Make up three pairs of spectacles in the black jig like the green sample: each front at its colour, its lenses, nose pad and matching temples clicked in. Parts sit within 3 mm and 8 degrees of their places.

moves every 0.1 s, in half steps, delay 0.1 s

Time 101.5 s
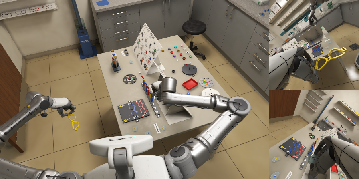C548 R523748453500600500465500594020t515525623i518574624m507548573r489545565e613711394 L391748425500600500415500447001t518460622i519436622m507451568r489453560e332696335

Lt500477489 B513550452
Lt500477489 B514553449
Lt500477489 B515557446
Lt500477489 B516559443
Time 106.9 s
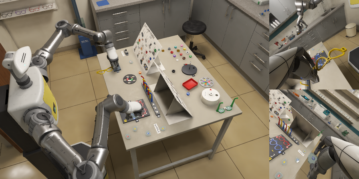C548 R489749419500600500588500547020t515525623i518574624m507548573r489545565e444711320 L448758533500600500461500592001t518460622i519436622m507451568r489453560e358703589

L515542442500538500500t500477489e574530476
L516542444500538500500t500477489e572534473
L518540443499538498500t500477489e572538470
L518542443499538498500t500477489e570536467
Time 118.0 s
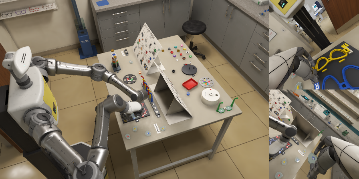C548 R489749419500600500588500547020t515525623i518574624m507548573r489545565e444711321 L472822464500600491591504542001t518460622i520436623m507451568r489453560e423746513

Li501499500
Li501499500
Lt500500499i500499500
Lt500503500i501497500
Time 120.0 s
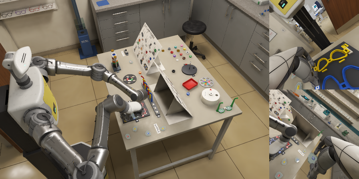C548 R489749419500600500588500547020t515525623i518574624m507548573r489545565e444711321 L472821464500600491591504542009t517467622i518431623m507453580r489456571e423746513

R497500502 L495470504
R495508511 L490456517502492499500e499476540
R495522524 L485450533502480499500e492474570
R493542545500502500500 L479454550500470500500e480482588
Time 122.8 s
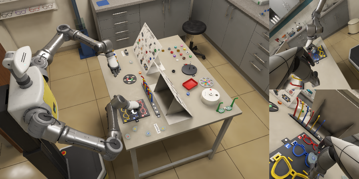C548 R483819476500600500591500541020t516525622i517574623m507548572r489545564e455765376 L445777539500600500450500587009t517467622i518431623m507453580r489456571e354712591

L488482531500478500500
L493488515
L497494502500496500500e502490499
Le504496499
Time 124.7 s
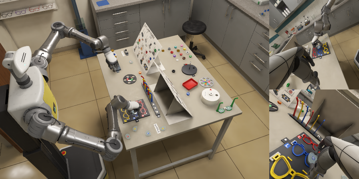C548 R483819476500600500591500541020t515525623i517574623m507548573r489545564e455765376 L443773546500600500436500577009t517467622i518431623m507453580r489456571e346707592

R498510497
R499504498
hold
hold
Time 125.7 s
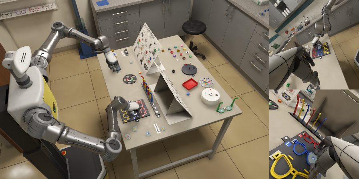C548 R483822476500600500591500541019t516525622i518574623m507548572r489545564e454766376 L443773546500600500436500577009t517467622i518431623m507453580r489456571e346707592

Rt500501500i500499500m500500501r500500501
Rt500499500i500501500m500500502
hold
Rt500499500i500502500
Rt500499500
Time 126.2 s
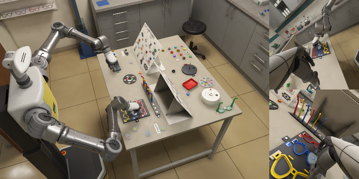C548 R483822476500600500591500541021t515524622i518575623m507548572r489545564e454766376 L443773546500600500436500577009t517467622i518431623m507453580r489456571e346707592

Rt499496500i499504500
Ri499504500
Rt499495500i499504500
Rt500499500i500504501m500500501
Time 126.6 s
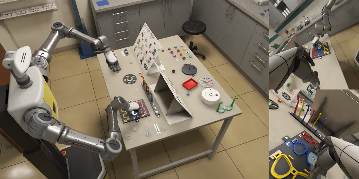C548 R483822476500600500591500541025t515521622i517577622m507548573r489545564e454767376 L443773546500600500436500577009t517467622i518431623m507453580r489456571e346707592

Rt500501500
R500496497
R500490497i499503501
R500488497i499503501
R499488498i499500500m500499502r500499503
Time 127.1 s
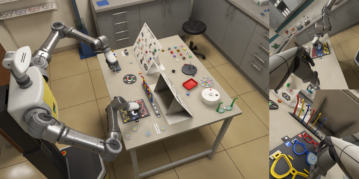C548 R483822476500600500591500541027t515521622i517580623m507548573r489545564e454766376 L443773546500600500436500577009t517467622i518431623m507453580r489456571e346707592

R498492497i500499500m500499504r500499505
Rm500499505r500499505
Rm500500504r500499504
R499498498m500500503
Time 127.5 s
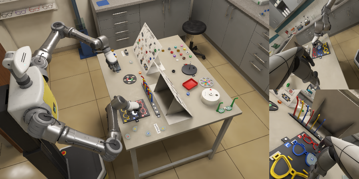C548 R483820476500600500591500541026t515521622i517581624m507547576r489544568e454766375 L443773546500600500436500577009t517467622i518431623m507453580r489456571e346707592

hold
hold
Rt500501500i500498500
Rt501505500i501495500
Rt501508500i501492500
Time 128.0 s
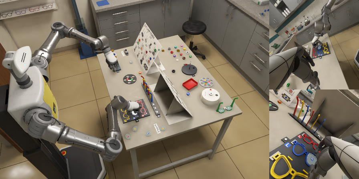C548 R483820476500600500591500541025t515522622i517579624m507547580r489543571e454766376 L443773546500600500436500577009t517467622i518431623m507453580r489456571e346707592

Rt502511500i501490500
Rt500501500i500498500
Rt500504499i501495498m500500498r500500498
Rt500501500i500498500m500501500r500500501
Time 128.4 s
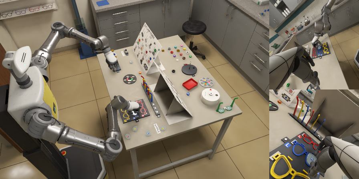C548 R483820476500600500591500541012t516531622i518571624m507547580r489543571e454766376 L443773546500600500436500577009t517467622i518431623m507453580r489456571e346707592

Rt501504500i501496500m500500501r500500501
Rt500499500i500501501
Rt500503499i500497499m500500499r500500499
Rt500501500i500499500m499500500r500501500
Rt500501500i500499500r500501500
Rt500503500i500497499m500500499r500500499
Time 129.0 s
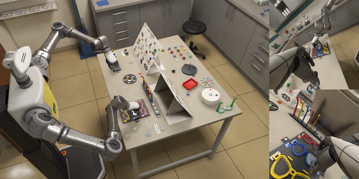C548 R483820476500600500591500541008t517533622i518567623m507547580r489544571e454766376 L443773546500600500436500577009t517467622i518431623m507453580r489456571e346707592

Rt500504499i500496498m500500496r500500497
Rt500504499
Rt500499501i500502501m500500502r500500501
Rm500500502
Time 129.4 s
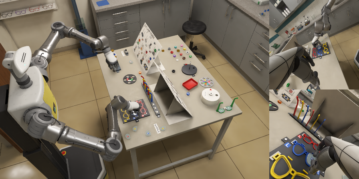C548 R483820476500600500591500541003t517536621i519564622m507547576r489544569e454766376 L443773546500600500436500577009t517467622i518431623m507453580r489456571e346707592

Rm500500502
Rm500501502
R499504498
R499508498
R498512497
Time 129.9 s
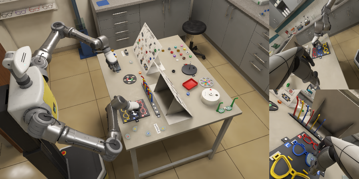C548 R483820476500600500591500541007t517534622i519568623m507547579r489544571e454766376 L443773546500600500436500577009t517467622i518431623m507453580r489456571e346707592

R498514497
R498518497t500502500i500499500m500500499
R498522497t500505499i500496499m500500496r500500497
R498526497t500505499
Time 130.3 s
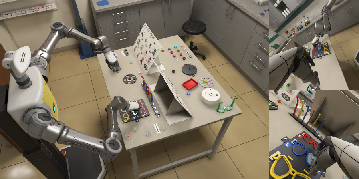C548 R484821476500600500591500541007t517534622i519567622m507547580r489544571e454766376 L443773546500600500436500577009t517467622i518431623m507453580r489456571e347707592

R498528497t500505500m500500497r500500497
R496528495m500500497r500500497
hold
Rm500500497r500500497
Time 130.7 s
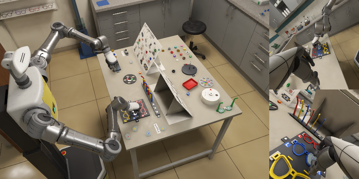C548 R484821476501600501591499541005t517535620i519566621m507547576r489544568e453767376 L443773545500600500436500577009t517467622i518431623m507453580r489456571e347707592

Rm500500497r500501497
hold
Rm500500497r500501498
R496524495t500503501
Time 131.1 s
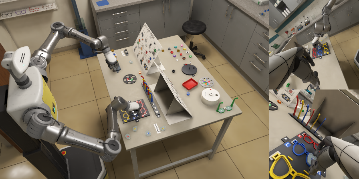C548 R484821476501600501591499541005t517535620i519566621m507548572r489545563e453767376 L443773545500600500436500577009t517467622i518431623m507453580r489456571e347708592

R496510495t499499502i499502502m500500501r500500501e504496502
R496490495t498490502i498510503m500499506r500499505e508486501
R499464491498498501500t497484502i498516503m500500507r500498507e514476495
R506440481500496500500t497484501i498516502m500500507r500499506
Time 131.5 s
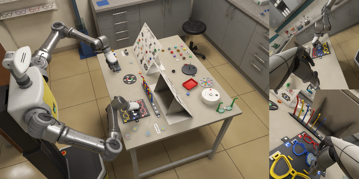C548 R484820476500600500591500541012t517531622i518571623m507547574r489544566e454766376 L443773546500600500436500577009t517467622i518431623m507453580r489456571e347708592

R522444449500486500500i499508500m500500505r500500504
R542462418500478500500m500500503
R553476400500474500500t500499500e502442400
R558482396500472500500e496436399
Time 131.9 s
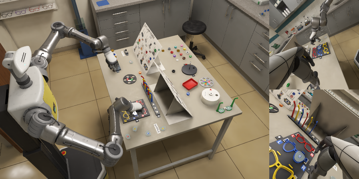C548 R488811467500600500587500549030t514519622i516583624m507547580r489544571e457758365 L443773546500600500436500577009t517467622i518431623m507453580r489456571e346707592

R559482398500470500500e492434407
R557482397500472500500e488434415
R554488401501474502500
R549498410501476502500
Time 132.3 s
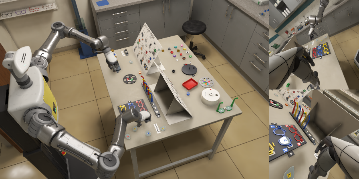C548 R502807443501600499573500568030t514519622i516583623m507547580r489544571e455744344 L443773546500600500436500577009t517467622i518431623m507453580r489456571e346707592

R533514439500484500500
R513528471500492500500
R501524492
hold
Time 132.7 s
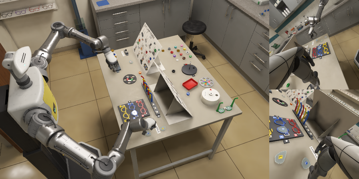C548 R508811433500600500566500575030t514519622i516583623m507547580r489544571e453738337 L443773545500600500436500577009t517467622i518431623m507453580r489456571e346707592

hold
hold
hold
hold
hold
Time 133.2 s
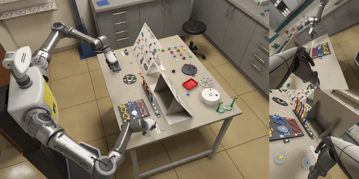C548 R508812433500600500566500575030t514519622i516583623m507547580r489544571e452739337 L443773545500600500436500577009t517467622i518431623m507453580r489456571e346707592

hold
hold
R498498501
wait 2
R497500500
hold
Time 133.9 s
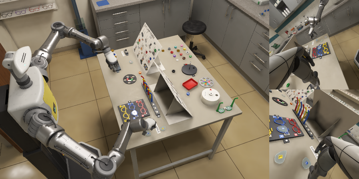C548 R508812433500600500566500575030t514519622i516583623m507547580r489544571e453739337 L443773545500600500436500577009t517467622i518431623m507453580r489456571e346707592

R497506500502502499500
R496520498502504499500
R496538498500504500500
R496550498500506500500
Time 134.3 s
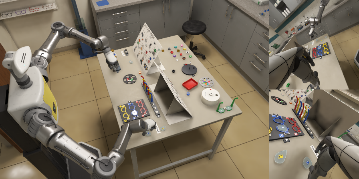C548 R508815433500600500567500574030t514519622i516583623m507547580r489544571e452741337 L443773545500600500436500577009t517467622i518431623m507453580r489456571e346707592

R497550500
R497542500
R497532500
R497520500
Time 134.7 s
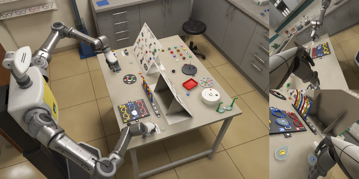C548 R508825433500600500569500572030t514519622i516583623m507547580r489544571e450748339 L443773545500600500436500577009t517467622i518431623m507453580r489456571e346707592

R499512498
R498510497500502500500
hold
hold
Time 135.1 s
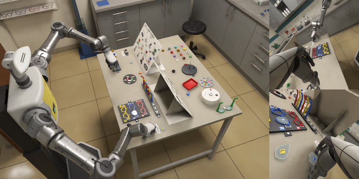C548 R508826433501600501570499572030t514518622i517582623m507547580r489544571e450750340 L443773545500600500436500577009t517467622i518431623m507453580r489456571e346707592

hold
R496508498t500501501
Ri499501501
hold
R498504497i499501502
hold
Rt500501501
Rt500501501i499502501
hold
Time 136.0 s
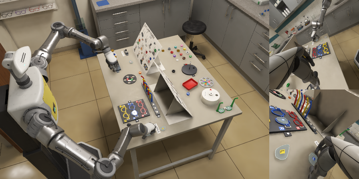C548 R508825433501600501570499572029t514519622i516582624m507547580r489544571e450750339 L443773546500600500436500577009t517467622i518431623m507453580r489456571e347707592

hold
Rt500503500i500496500
Rt501504500i501495500
hold
Ri501495500
Rt501504500i501495500
hold
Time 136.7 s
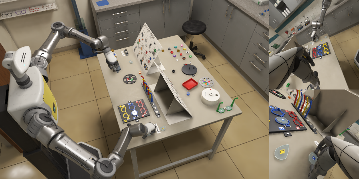C548 R508826433500600501570499572024t515522622i517578623m507547580r489544571e450750339 L443773546500600500436500577009t517467622i518431623m507453580r489456571e347707592

Rt501504500i500495500
Rt500501500i500498500m500500499
Rt500504499i500496499m500500497r500500497
Rt500504499m500500496
R496504498t500505499i500495499r500500497
Rt500505500m500500497r500500497
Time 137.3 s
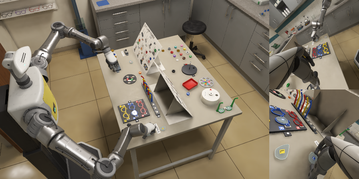C548 R508826433500600501570499572021t515523622i517575623m507547578r489544569e450750339 L443773546500600500436500577009t517467622i518431623m507453580r489456571e347707592

Rt500505500m500500497r500500497
hold
Rt500505499i501496499m500500497r500501497
R496500498
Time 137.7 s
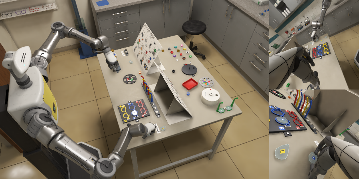C548 R508826433500600500570499572021t515524622i517575623m507547574r489544566e450750339 L443773545500600500436500577009t517467622i518431623m507453580r489456571e347707592

R496494498t500504499m500500497r500501497e507490503
R497486500
R499478498t500503500i500497500m500501498r500501499
R497466500t500502500m500501500r500500501
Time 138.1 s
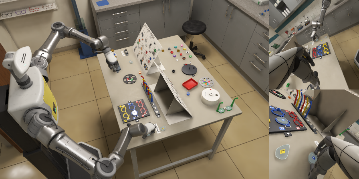C548 R508825433500600500570500572021t515524622i518575623m507547571r489545562e450749339 L443773545500600500436500577009t517467622i518431623m507453580r489456571e346708592

R497450502t500502500m500500502r500500502
R488448521500502500500r500499502
R471460553500504500500r500500502
R457478580500506500500
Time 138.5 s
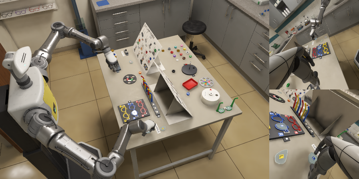C548 R507816435500600501570499571021t515524622i517575624m507547572r489545564e452744338 L443773545500600500436500577009t517467622i518431623m507453580r489456571e346707592

R450488595500508500500
R448494599500508500500t500504500i501496499e521536576
R448494599500508500500e520532582
R449494596500508500500t500505499i501495498m500500499r500500499e516532587
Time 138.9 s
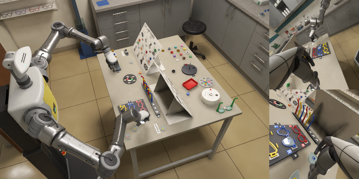C548 R497813453500600501574499567021t515524622i517575624m507547573r489545565e455751350 L443773546500600500436500577009t517467622i518431623m507453580r489456571e346707592

R447494598500508500500t500506498r500500498
R447494598500508500500t500506499m500501498
R449494596499508498500t500506499r500501498
R453504588499508498500t500505499i500495499e499526594
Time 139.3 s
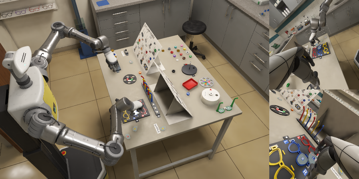C548 R487812474500600500578500563021t515524622i518574623m507548571r489545563e457758369 L443773546500600500436500577009t517467622i518431623m507453580r489456571e346707592

R461518575502506499500e493524582
R472528550502504499500
R485534521
R495526504t500504500m500500499
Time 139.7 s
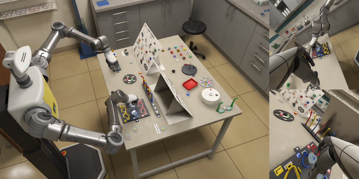C548 R479816490500600500581500559021t515524622i517575623m507548570r489546562e456763385 L443773546500600500436500577009t517467622i518431623m507453580r489456571e346707592

R499510498t500503500i501496499m500499500r500499501
R498502497t500503499m500499502r500499502
Rt500504499
Rt500504499i500497499m500500502
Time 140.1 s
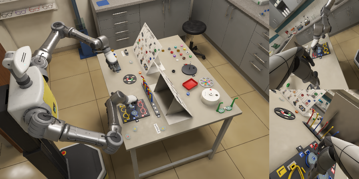C548 R479819491501600500581499559021t515524623i518574624m507548571r489545563e455765386 L443773545500600500436500577009t517467622i518431623m507453580r489456571e346707592

hold
hold
hold
hold
R499498496
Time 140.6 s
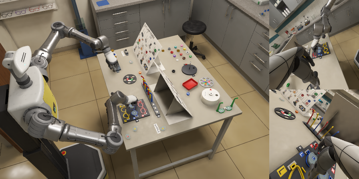C548 R478819491501600500581499559021t515524622i517575623m507548573r489545564e455765386 L443773546500600500436500577009t517467622i518431623m507453580r489456571e346707592

hold
hold
hold
R500504497
R500510497501502502500
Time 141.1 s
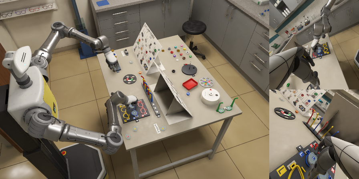C548 R479819491501600500581499559021t515524622i517575623m507548573r489545564e455765385 L443773546500600500436500577009t517467622i518431623m507453580r489456571e346707592

R499512496
R499510496
hold
hold
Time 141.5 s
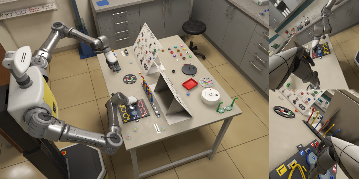C548 R479822490500600501581500558021t515524622i517574623m507548573r489545564e454767385 L443773546500600500436500577009t517467622i518431623m507453580r489456571e346707592

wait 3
Rt499502500i500498500
Rt500499500i500499500
Ri500501500
Rt500499500
Rt500499500i500502500
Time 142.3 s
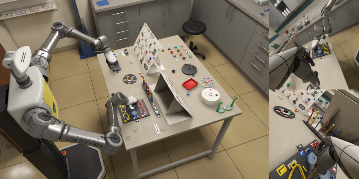C548 R479822490500600501581499558022t515523622i517575623m507548573r489545564e454767385 L443773546500600500436500577009t517467622i518431623m507453580r489456571e347707592

Rt500498500i500502500
Rt499496500i499504500
Ri499504500
Rt500499500i499504500m500500502r500499501
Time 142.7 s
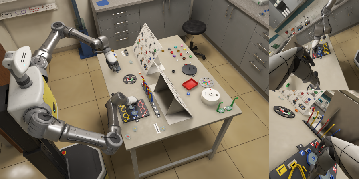C548 R479822490500600501581500558025t515521622i517577623m507548573r489545564e454767385 L443773546500600500436500577009t517467622i518431623m507453580r489456571e347707592

R499498498t500501500m500500503r500499502
R499496498i499503501
R499492498
R500488497r500500501
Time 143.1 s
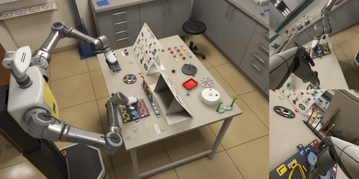C548 R479822490500600501581500558027t515520622i517580623m507548575r489544566e454767385 L443773546500600500436500577009t517467622i518431623m507453580r489456571e346707592

R499486498m500500501r500500502
R499488498i500499500m500499503r500500503
Rm500499504r500499504
Rm500500503
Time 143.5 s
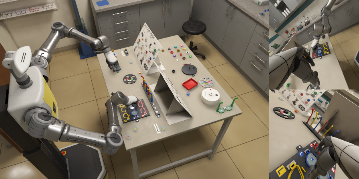C548 R479820490500600501581500558028t515520622i516582624m507547576r489544567e454766385 L443773546500600500436500577009t517467622i518431623m507453580r489456571e346707592

hold
Rm500500501r500500501
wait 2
Rt500503500i500496500
Rt501506500i501493500
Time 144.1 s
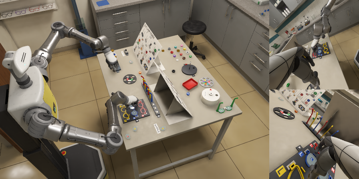C548 R479820490500600501581500558027t515521622i517581624m507547580r489543571e455766385 L443773546500600500436500577009t517467622i518431623m507453580r489456571e346707592

Rt501509500i501490500
Rt502511500i501495500
Rt501504500i501495500
Rt501504500i501496500
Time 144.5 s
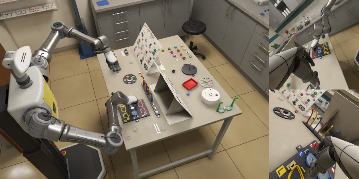C548 R479820490500600501581500558012t516531622i518572624m507547580r489543571e455766385 L443773546500600500436500577009t517467622i518431623m507453580r489456571e346707592

Ri500496499
Rt500505499i500495498m500500497r500500497
Rt500501500i500499500m500501500r500500501
Rt500502500i500498500r500501500
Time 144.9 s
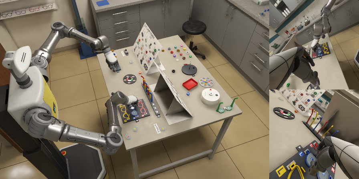C548 R479820490500600501581500558007t517534622i518567623m507547579r489543570e455766385 L443773546500600500436500577009t517467622i518431623m507453580r489456571e346707592

Rt500499500i500501501m500500502r500500502
Rt500499500
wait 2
R498500497
R498506497
R499510498
